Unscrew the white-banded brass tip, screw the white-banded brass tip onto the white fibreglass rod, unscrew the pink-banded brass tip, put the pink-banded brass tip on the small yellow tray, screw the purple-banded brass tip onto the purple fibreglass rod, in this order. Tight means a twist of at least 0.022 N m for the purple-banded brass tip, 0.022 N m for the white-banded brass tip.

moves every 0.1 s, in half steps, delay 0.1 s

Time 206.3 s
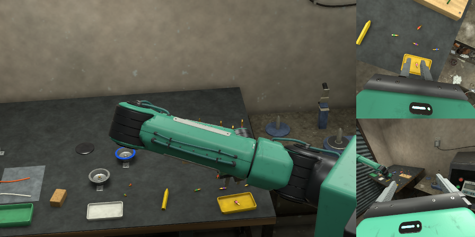C535 R687723548435507576576497565110e724800463 L530801595495594533598499517026e466700533

L489496516501568486500e512448488
L489496513503558486500e519446507
L488496512504552488500e515462510
L490496511506550487500e501498495
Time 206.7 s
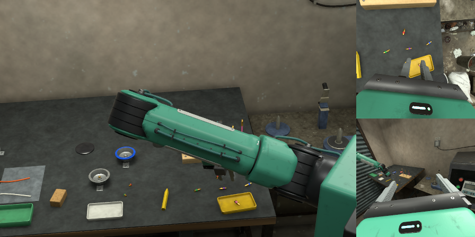C535 R687723548435508576576497565110e724800463 L527801599521594528595488470026e468689530

L490496511511552487500e483532475
L490496511512552486500e474558464
L491498508514554484500
L492506510518558480500
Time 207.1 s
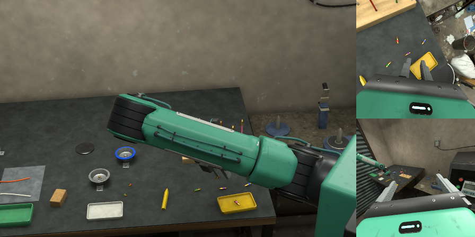C535 R687723548435507576576497565110e724800463 L524800602539589523576484438026e466693526

L489512513525564476500
L489526516531566474500
L486538516534566475500
L488540512530554477500
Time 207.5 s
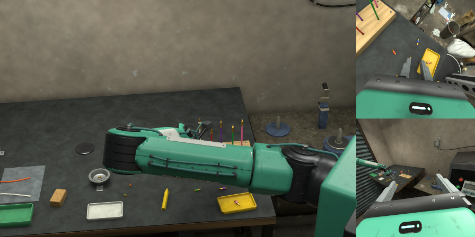C535 R687723548435508576576497565110e724800463 L522803606561578515539487409026e462712521

L492530507523536484500
L497516502514518492500
hold
L498498497502502499500
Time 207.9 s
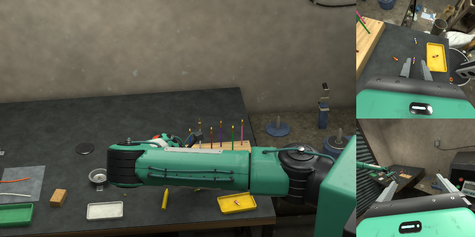C535 R687723549435508576576497565110e724800463 L520810608574567508511500401026e462724525

hold
L499498498
hold
L506502499
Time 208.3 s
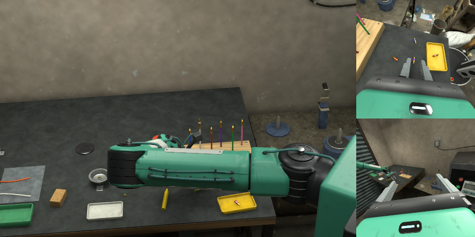C535 R687723548435508576576497565110e724800463 L519810608574567508510500401026e462725525

L511510498
L517522501
L524532504499502503496e506512529
L525530506
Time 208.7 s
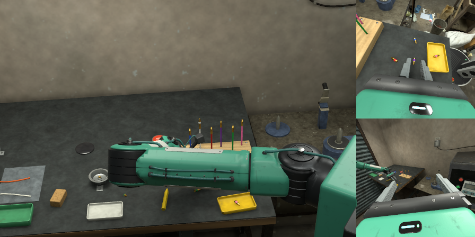C535 R687723548435508576576497565110e724800463 L522814609574567508510500401026e463726529

L520524502
L513516499
L508508498
L504502500
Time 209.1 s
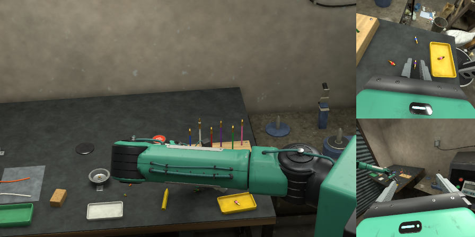C535 R687723548435508576576497565110e725800463 L526819609573568507510500400022e463727532

hold
hold
L503500498500500500478
hold
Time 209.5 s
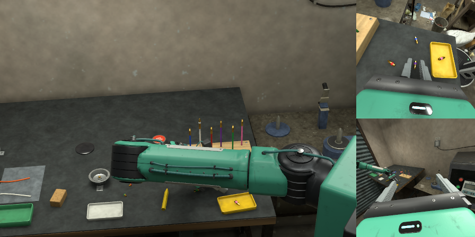C535 R687723548435508576576497565110e725800463 L526819609573568507510500400021e464727533

L503498498
hold
L501496497
L501490497
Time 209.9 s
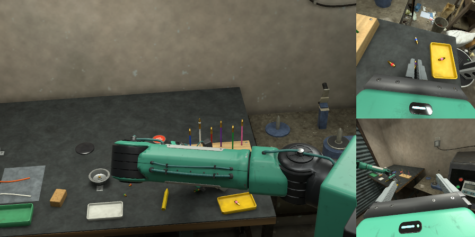C535 R687723548435507576576497565110e725800463 L526819610573568507510500400007e464727533

L501478497
L501464497
L501454497
L499458498
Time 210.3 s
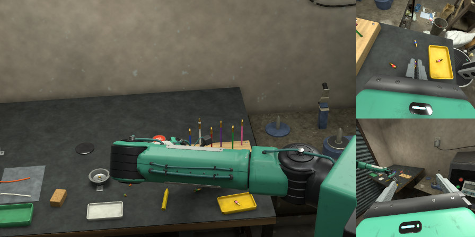C535 R687723548435507576576497565110e725800463 L526813610573568507510500400007e463725530

L501470497
L501484497
hold
hold
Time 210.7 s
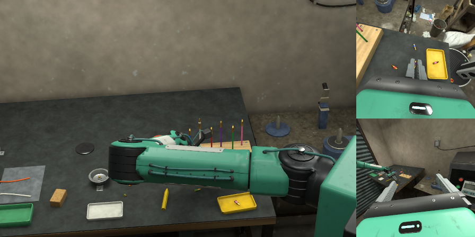C535 R687723548435508576576497565110e725800463 L526809609573568507510500400007e463724528

hold
L500484504508502505500
L501466513516504511500
L501438525528508523500e495484480
L501414537539512533500
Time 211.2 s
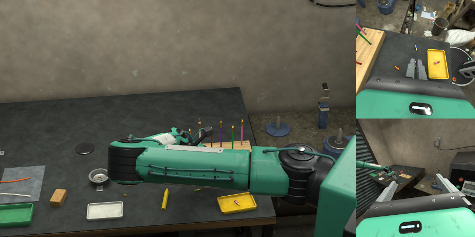C535 R687723548435508576576497565110e724800463 L526805612570571511507508401007e462722526

L500398547545516540500
L501396551547520546500e502466499
L500410558546522552500e503470512
L499430564543524556500e507480535
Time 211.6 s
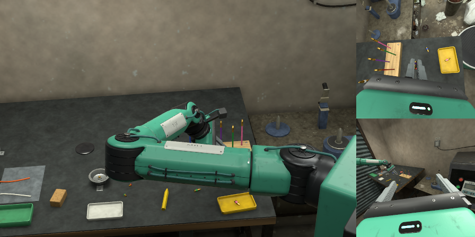C535 R687723548435507576576497565110e724800463 L526787620552582526491535407007e462716524

L500460570542526561500e512484554
L501482574538528566500e515496571
L502496576533528569500
L502494576527528572500
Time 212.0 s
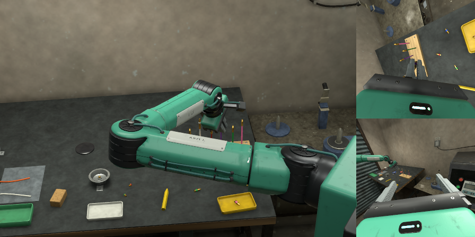C535 R687723548435508576576497565110e724800463 L526778635522587544455549425007e464713534

L501498574521526574500
L501498572517524574500
L501504560510520566500
L499512545506516557500
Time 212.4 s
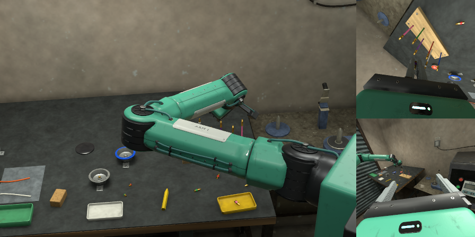C535 R687723548435508576576497565110e724800463 L527777651488581557422527444007e470715552

L498524527503510540500
L499532510501506525500
L498528501501504513500
L498518497500502507500
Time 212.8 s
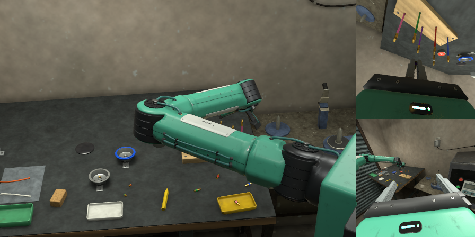C535 R687723548435508576576497565110e724800463 L527782659469573561412503452007e476719563

L500508496
hold
hold
hold
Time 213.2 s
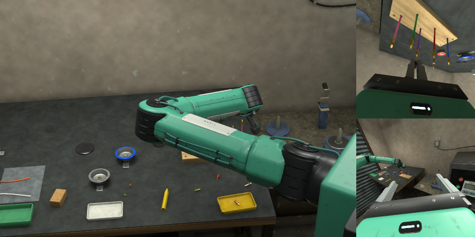C535 R687723548435508576576497565110e724800462 L527785658468572561412500453007e477720564

L501500497
L500506496501500502500
L500510496499500503500
L500510496
L501508497
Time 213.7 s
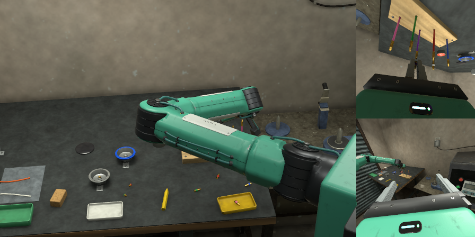C535 R687723548435508576576497565110e724800463 L526787658467572561412499453007e477720565

L501506497
L501504497
hold
hold
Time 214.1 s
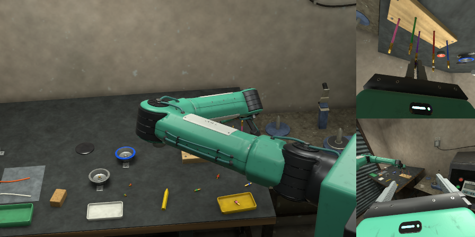C535 R687723548435507576576497565110e724800463 L526788658467572561412499453007e477721565

L501500497500502500500
L501500497500520500500
L500500496500538500500
L498500497498546501500e473484456
L498500497498548501500
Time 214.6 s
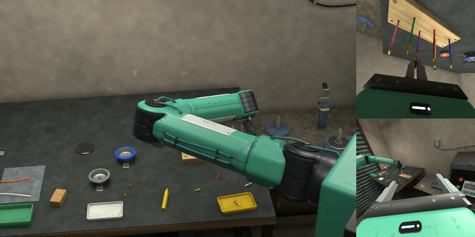C535 R687723548435507576576497565110e724800463 L526788658476572565406500465007e475718561

L498500497498548501500
L498500497498544501500
L498500497498528501500
hold
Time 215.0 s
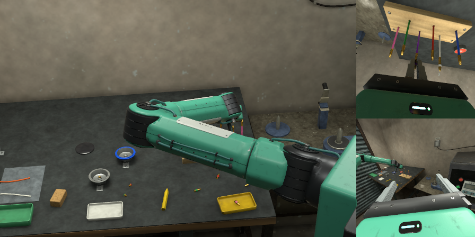C535 R687723548435507576576496565110e724800463 L526788658499572569400500498007e471714553

L501500497
hold
L501498497
L501496497
L501492497
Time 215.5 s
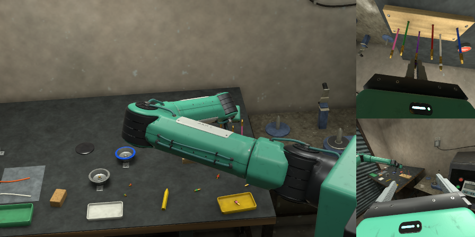C535 R687723548435508576576497565110e724800463 L526788658502572569400500503007e470714552

hold
hold
hold
L501494497
L501496497503500501519
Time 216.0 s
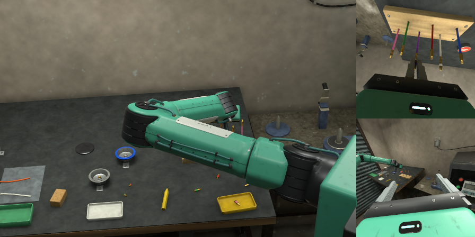C535 R687723548435508576576497565110e725800463 L526788658502573569400500503007e470714552

hold
hold
hold
L501498497499498498500
L501498497497490490500
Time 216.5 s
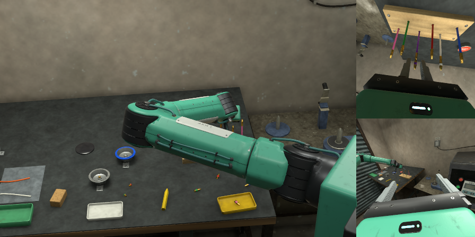C535 R687723548435508576576497565110e724800463 L526788658502572569400499503026e470714552

L501496497495480480500
L501494497492460463500
L501494497488442449500
L501494497485428441500
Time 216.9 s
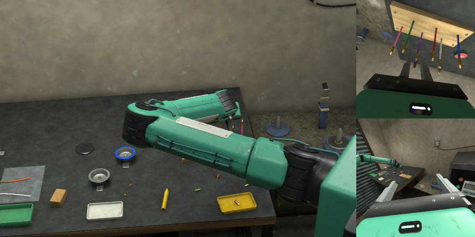C535 R687723548435508576576497565110e724800463 L526788658502575567402514487026e470714552

L501494497483422438500
L501492497482416439500
L501492497483414440500
L502492499484414442500e505518516
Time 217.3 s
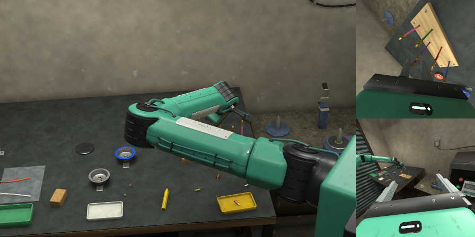C535 R687723548435508576576497565110e724800463 L526787658501582557438545436026e471716554

L501494497484412447500
L502494499483410449500
L501496497483408452500
L501494497484406454500
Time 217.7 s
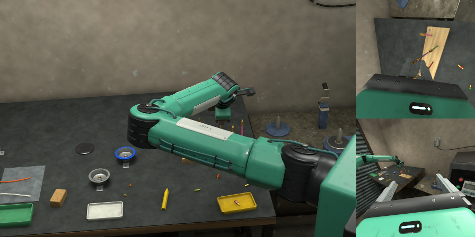C535 R687723548435508576576497565110e724800463 L526786658501588547508547412026e473718557

L501492497484404458500
L501494497483404461500
L501496497483404464500
L501496497484402465500
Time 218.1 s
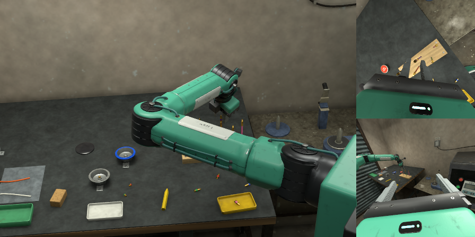C535 R687723548435508576576497565110e724800463 L526785658500593536574524438026e475719561

L499496498484400470500
L502496499484400474500
L502496499484398477500
L501498497483398480500
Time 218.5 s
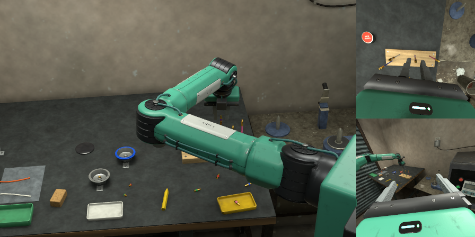C535 R687723548435508576576497565110e724800463 L526785659500597524600499502026e478721565

L501498497484398482500
L501498497484396486500
L501496497484396489500
L501496497483402492500
